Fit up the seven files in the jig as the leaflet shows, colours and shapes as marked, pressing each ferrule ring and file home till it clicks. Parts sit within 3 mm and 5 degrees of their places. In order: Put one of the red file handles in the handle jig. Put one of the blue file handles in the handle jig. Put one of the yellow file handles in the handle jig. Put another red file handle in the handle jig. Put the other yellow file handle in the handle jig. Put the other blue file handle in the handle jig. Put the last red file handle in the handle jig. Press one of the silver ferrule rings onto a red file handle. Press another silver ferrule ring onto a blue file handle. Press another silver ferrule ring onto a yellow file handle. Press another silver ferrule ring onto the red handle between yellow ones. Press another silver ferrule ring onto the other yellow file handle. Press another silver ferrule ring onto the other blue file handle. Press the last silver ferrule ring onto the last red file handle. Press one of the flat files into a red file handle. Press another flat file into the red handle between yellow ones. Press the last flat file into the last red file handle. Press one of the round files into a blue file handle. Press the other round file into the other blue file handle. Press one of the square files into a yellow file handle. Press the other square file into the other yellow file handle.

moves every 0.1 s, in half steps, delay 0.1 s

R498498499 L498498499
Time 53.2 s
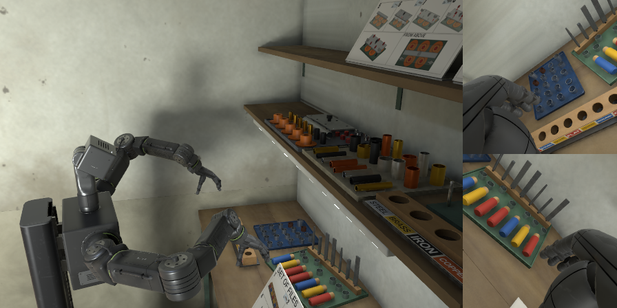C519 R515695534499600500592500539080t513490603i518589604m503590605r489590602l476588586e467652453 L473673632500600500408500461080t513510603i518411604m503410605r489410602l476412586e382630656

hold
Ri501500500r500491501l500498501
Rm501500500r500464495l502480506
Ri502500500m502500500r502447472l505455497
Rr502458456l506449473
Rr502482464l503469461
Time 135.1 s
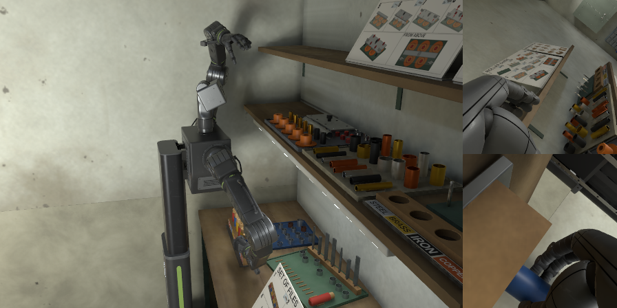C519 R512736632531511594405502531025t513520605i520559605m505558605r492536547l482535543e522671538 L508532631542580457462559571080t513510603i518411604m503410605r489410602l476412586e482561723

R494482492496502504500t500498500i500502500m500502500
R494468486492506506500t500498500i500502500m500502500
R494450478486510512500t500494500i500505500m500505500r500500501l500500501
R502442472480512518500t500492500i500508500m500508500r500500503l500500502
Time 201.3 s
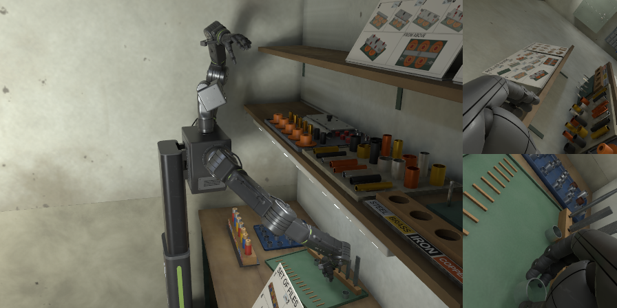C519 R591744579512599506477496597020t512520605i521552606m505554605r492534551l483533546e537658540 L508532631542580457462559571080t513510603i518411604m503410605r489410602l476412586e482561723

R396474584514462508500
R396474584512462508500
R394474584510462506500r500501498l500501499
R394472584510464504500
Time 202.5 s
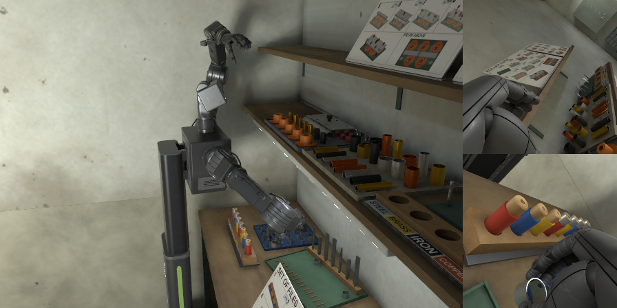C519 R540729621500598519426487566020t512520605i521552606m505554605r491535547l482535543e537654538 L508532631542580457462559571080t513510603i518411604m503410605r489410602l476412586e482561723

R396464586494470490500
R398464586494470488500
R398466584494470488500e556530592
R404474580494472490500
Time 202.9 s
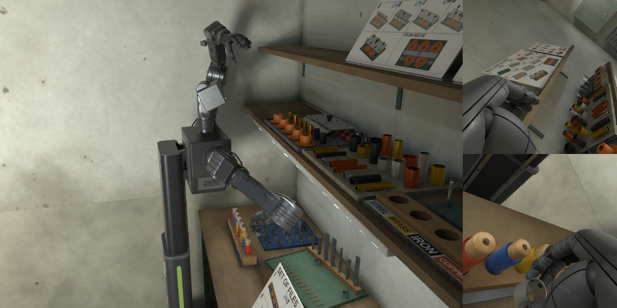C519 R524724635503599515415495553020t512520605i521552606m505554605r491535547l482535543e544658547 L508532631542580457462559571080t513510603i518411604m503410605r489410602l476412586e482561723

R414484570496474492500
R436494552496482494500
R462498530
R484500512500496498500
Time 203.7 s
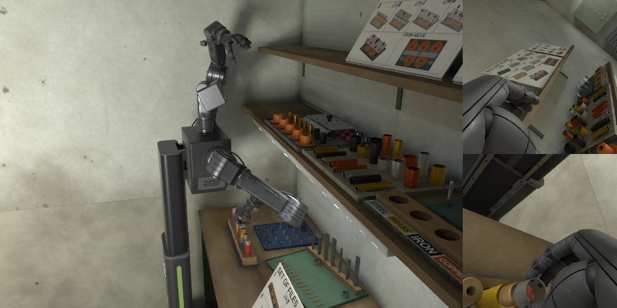C519 R510721647506599513408501540020t512520605i521552606m505554605r491535547l482535543e552665566 L508532631542580457462559571080t513510603i518411604m503410605r489410602l476412586e482561723

R494514498494500504500
R494524498
R496532498
R496534500
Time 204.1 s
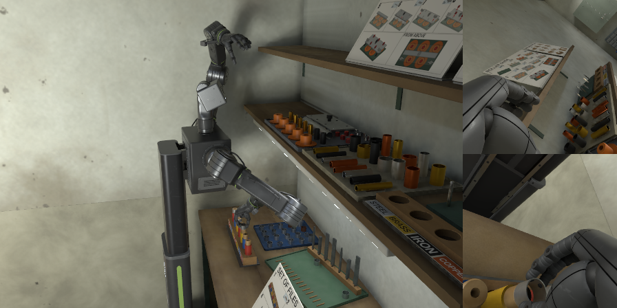C519 R509724647504599511408500540020t512520605i521552606m505554605r491535547l482535543e552666567 L508532632542580457462559571080t513510603i518411604m503410605r489410602l476412586e482561723

R498530500
R498520500t502511498r500501500
R498510500
hold
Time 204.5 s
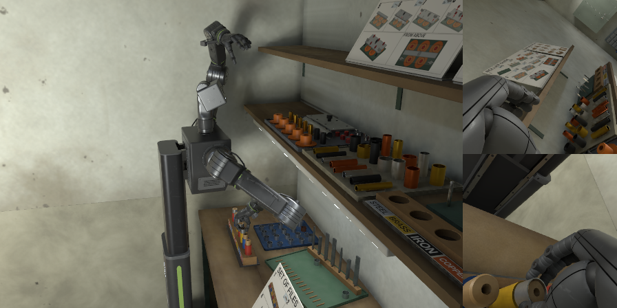C519 R509728647504599511408500540020t512520605i521552605m505554605r491536547l482535543e551668567 L508532631542580457462559571080t513510603i518411604m503410605r489410602l476412586e482561723

hold
Rt502516496i498493498m500495498
R500506500t504530489i497486495m499488495r500500501l500500501
R500508500t507542477i496478490m499481490
R498510500t507544474i495476489m499479489
R498514500t507544474i496475488r500500499
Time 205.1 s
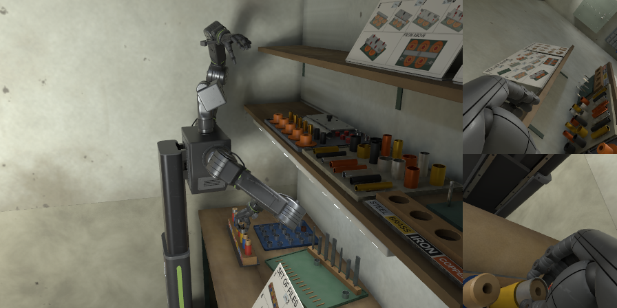C519 R509729647504599511408500540017t513523604i519552605m502553604r491536548l481535544e551668567 L508532631542580457462559571080t513510603i518411604m503410605r489410602l476412586e482561723

R498520502l500500499
R500524500t506542475
R500528500
R500528498
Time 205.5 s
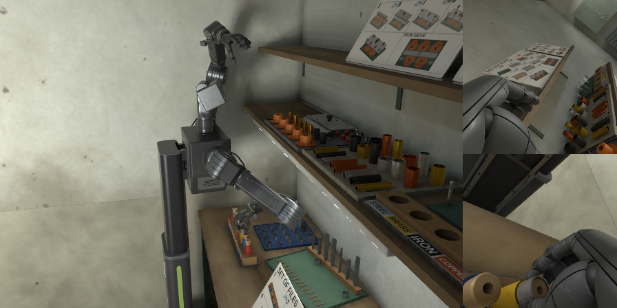C519 R509730647504599511408500540017t513523604i521551605m504553604r492536547l481535543e551669567 L508532631542580457462559571080t513510603i518411604m503410605r489410602l476412586e482561723

R500528500
hold
hold
hold
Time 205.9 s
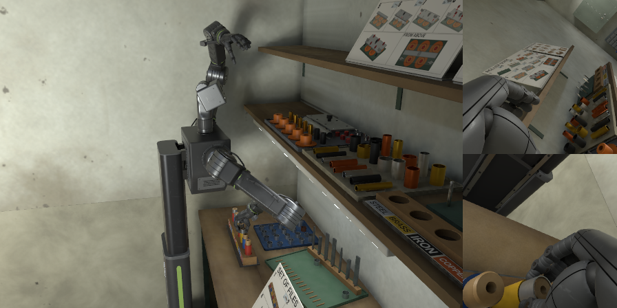C519 R509731647504599511408499540017t513521604i521550605m504552603r492536547l481535543e550669567 L508532631542580457462559571080t513510603i518411604m503410605r489410602l476412586e482561723

hold
R500510500t504537483i496483493m500486494
R498502500t501514496i499494498m500495498
R498498500t500499500i501500500m501500500
Rt501499500i501501500m501501500
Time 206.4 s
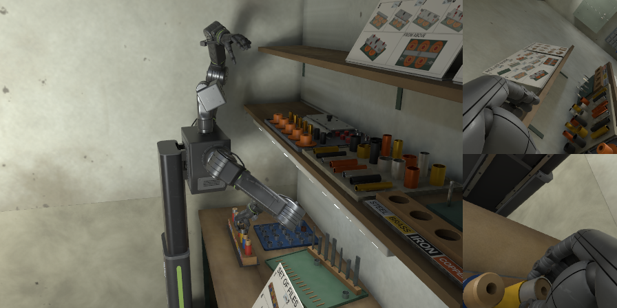C519 R509731647504599511408499540019t512520605i520551605m503552603r492536547l481535543e550669568 L508532631542580457462559571080t513510603i518411604m503410605r489410602l476412586e482561723

R498498500t501499500i500502500m500502500
R498494500i500502500m500503500
R496478498t500496499i500506500m500506501r500499501l500500501
R502460494500502500500t500492499i500513500m501513501r500498503
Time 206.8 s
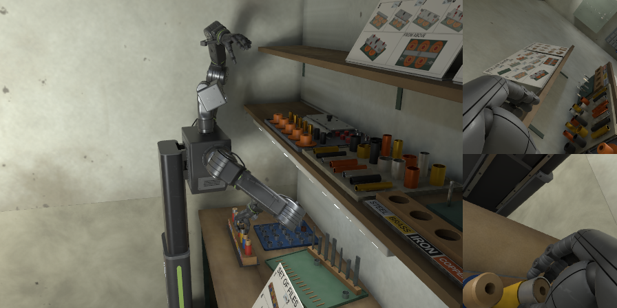C519 R509730647504599510408500540024t513518605i521554605m504555603r492536547l481535543e550669568 L508532632542580457462559571080t513510603i518411604m503410605r489410602l476412586e482561723

R524454474502512502500t500492500i500514501m501514502r500499505l501498504
R550458450504524504500t500495500i499509500m501508501l501497504
R576470424506536508500t500499500r500500502l501499504
R590480410508544510500r500500502l500500503
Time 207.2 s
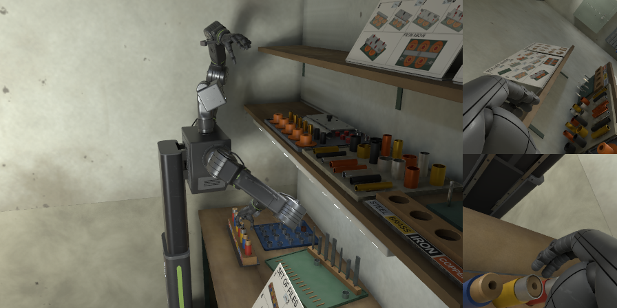C519 R514723642504599511412498547045t513510604i520567605m505568605r492534552l482533547e550665561 L508532632542580456462559571080t513510603i518411604m503410605r489410602l476412586e482561723

R598490402508548510500
R602494400508548510500r500500502
R602496402508548510500r500500502l501500501
R602498402508548510500
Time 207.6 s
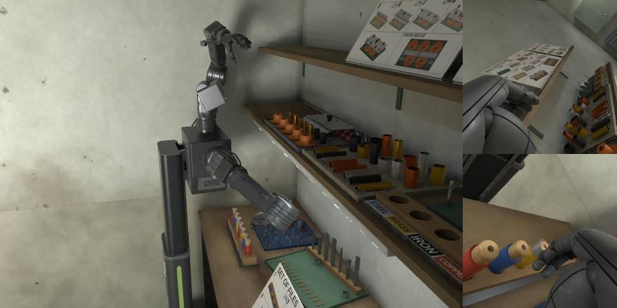C519 R530721626501599516427490568045t513510604i520568605m505568605r492534554l482533549e539654540 L508532631542580457462559571080t513510603i518411604m503410605r489410602l476412586e482561723

R602500402508550508500
R604502402506550508500
R604502402504548508500
R604504402502548508500
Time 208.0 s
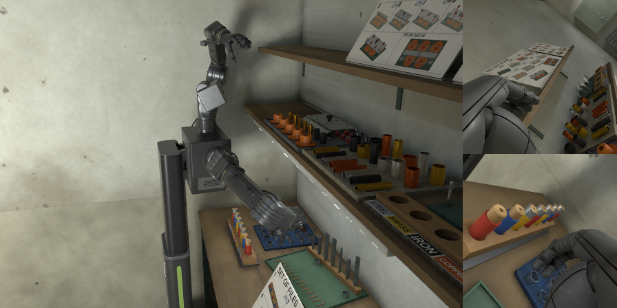C519 R547721610501598520450483585045t513510604i520568605m505568605r492534555l482533550e528646529 L508532631542580457462559571080t513510603i518411604m503410605r489410602l476412586e482561723

R606506404500546506500
R604510404498546506500e494486494
R604512406496544504500
R606514408492544504500
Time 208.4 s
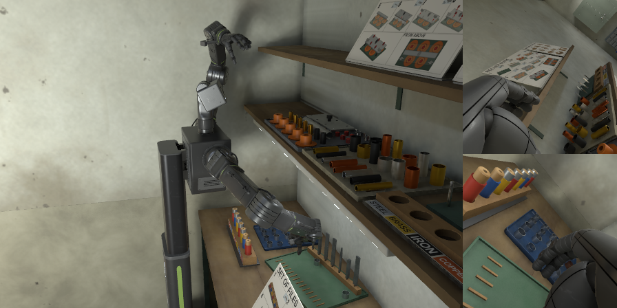C519 R565722594502598520475481595045t513510604i520568605m505568605r492534555l482533550e524643526 L508532631542580457462559571080t513510603i518411604m503410605r489410602l476412586e482561723

R606518410488544502500
R604522412486542502500
R604526414484542502500
R604532416484542502500
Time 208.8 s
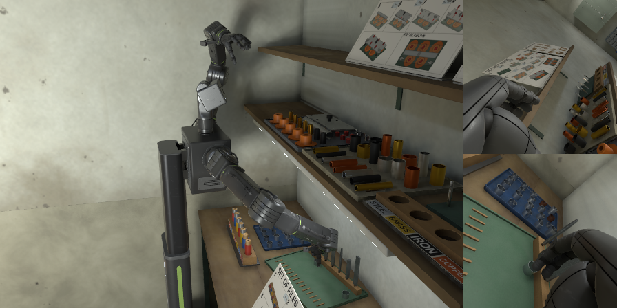C519 R583726578504599514500486599045t513510604i520568605m505568605r492534555l482533550e526644528 L508532631542580457462559571080t513510603i518411604m503410605r489410602l476412586e482561723

R600540420482542504500
R594550426484540502500
R574562442486534502500
R552568460490528502500
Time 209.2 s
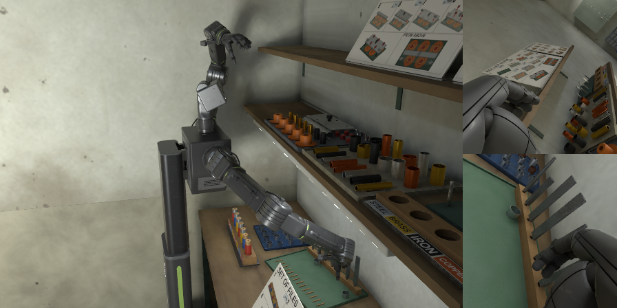C519 R600732564504600505523494597045t513510604i520568605m505568605r492534555l482533550e533649533 L508532631542580457462559571080t513510603i518411604m503410605r489410602l476412586e482561723

R528552480492518500500
hold
hold
hold
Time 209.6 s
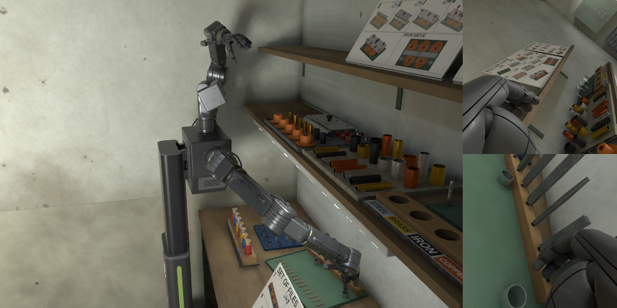C519 R605740559504600501533498594045t513510604i520568605m505568605r492534555l482533550e537656539 L508532631542580457462559571080t513510603i518411604m503410605r489410602l476412586e482561723

R496498504500500500500
hold
hold
R500518504t500506500i500495500m500495500
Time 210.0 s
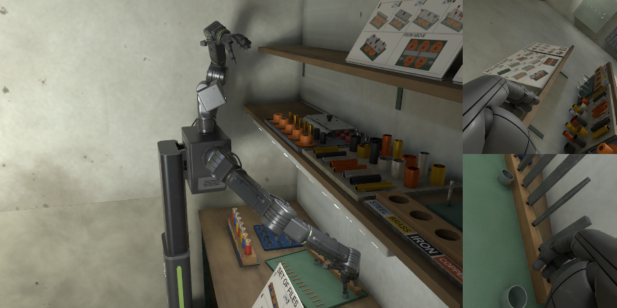C519 R605740559504600501533498594045t513510604i520568605m505568605r492534555l482533550e537656539 L508532631542580457462559571080t513510603i518411604m503410605r489410602l476412586e482561723

R502538506
R502548506i500495500m500495500
R500546506t500504500i500496500m500496500
R500532504i500496500m500496500
